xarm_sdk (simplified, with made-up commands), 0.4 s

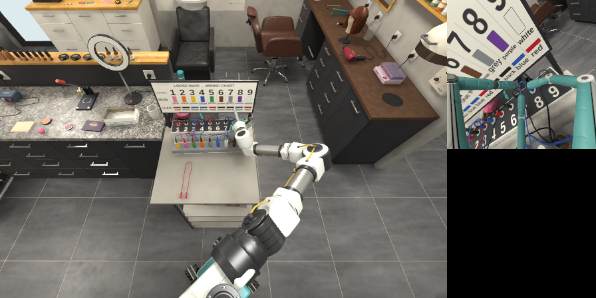R 597 -677 1097, 71 -54 -44, -50 5 -87, 24, tips 0 -18 167, 16 9 167, -16 9 167. Base. Head -42 57. Camera 26 -60 2044, 40 -35 -85, -66 -75 0
arm.set_servo_cartesian([597.5, -676.5, 1096.9, -116.9, -13.6, -120.4])
arm.set_gripper_position(119)
arm.move_thumb(0.0, -18.4, 167.5)
arm.move_index(16.3, 9.4, 167.4)
arm.move_middle(-16.2, 9.2, 167.4)
base.move(0.0, 0.0, 0.0)
head.move(-41.5, 57.5)

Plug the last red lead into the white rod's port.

arm.set_servo_cartesian([551.6, -583.8, 1112.3, -126.4, -14.0, -118.1])
arm.move_thumb(0.0, -19.2, 167.3)
arm.move_index(16.0, 9.3, 167.2)
arm.move_middle(-16.0, 9.0, 167.3)
base.move(0.0, 0.1, 0.0)
head.move(-41.4, 57.5)
